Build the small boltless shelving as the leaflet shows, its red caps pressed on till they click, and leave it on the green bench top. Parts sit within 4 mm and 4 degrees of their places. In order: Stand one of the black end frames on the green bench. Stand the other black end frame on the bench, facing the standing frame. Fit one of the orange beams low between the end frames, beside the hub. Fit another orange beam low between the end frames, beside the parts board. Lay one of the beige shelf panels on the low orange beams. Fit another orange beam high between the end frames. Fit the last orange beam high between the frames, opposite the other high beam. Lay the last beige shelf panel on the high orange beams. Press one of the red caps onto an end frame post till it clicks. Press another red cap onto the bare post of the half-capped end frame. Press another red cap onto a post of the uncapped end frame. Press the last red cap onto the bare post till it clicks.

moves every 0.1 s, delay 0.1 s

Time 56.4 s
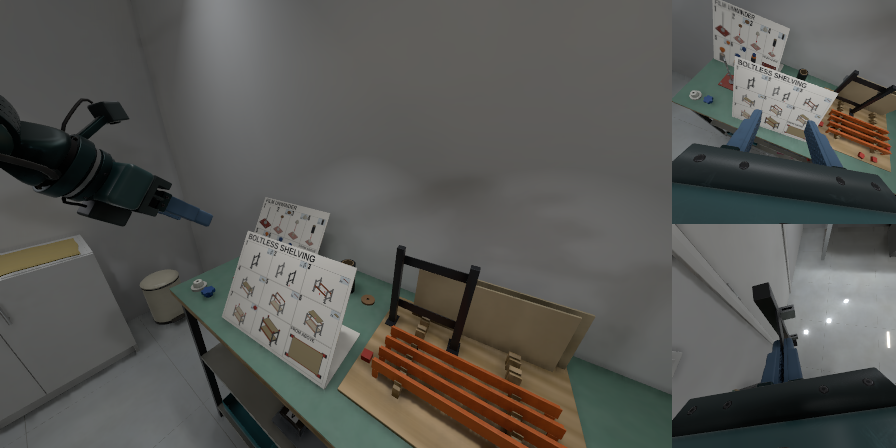C523 R715548247564575482474499403003e635543208 L441532338531564570591500459060e371528255 E512523

B501503503
B501503502
B501502502
B501502502
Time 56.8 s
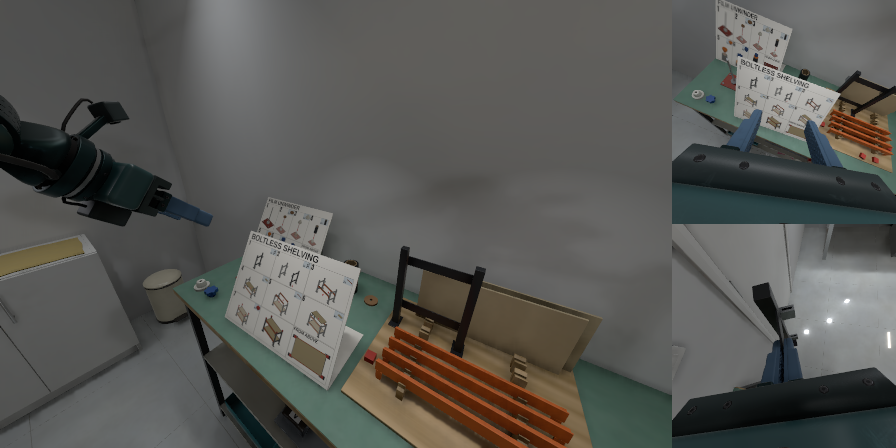C523 R715548247564575482474499403003e635543208 L441532338531564570591500459060e371528255 E512523

hold
B500501501
B500501501
hold
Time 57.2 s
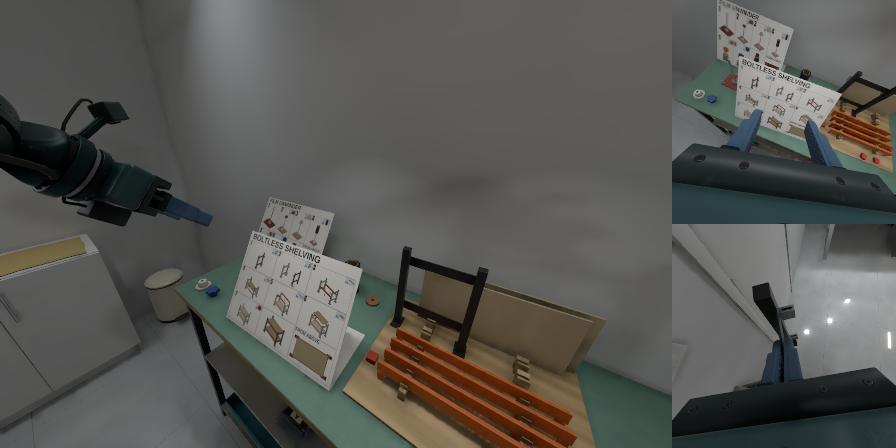C523 R715548247564575482474499403003e635543208 L441532338531564570591500459060e371528255 E512523

B501501501
B503506505
B505512511
B506515514
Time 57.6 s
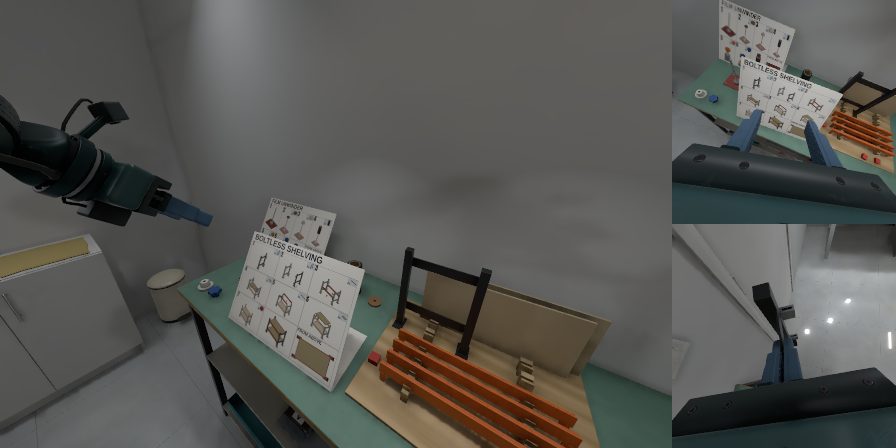C523 R715549247564575482474499403003e634543208 L441532338531564570591500459060e371528256 E512523

B505511510
B503507506
B504508507
B509515514
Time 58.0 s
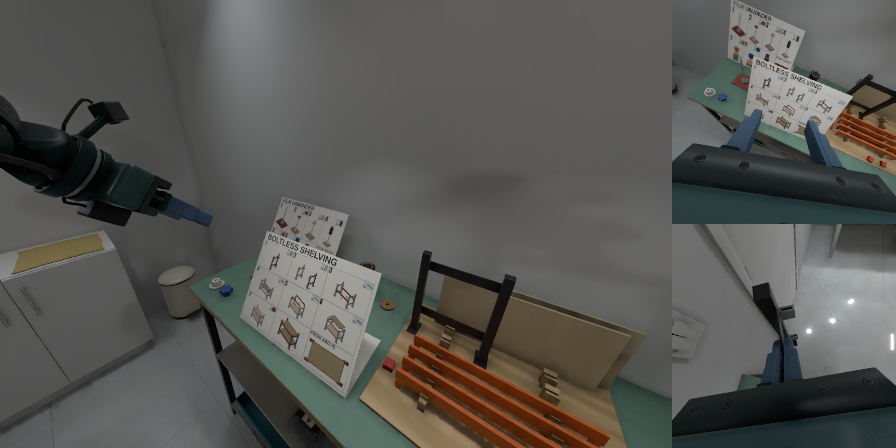C523 R715548247564575482474499403003e635543208 L441532338531564570591500459060e371528255 E512523

B514523522
B517529528
B518532530
B518532530
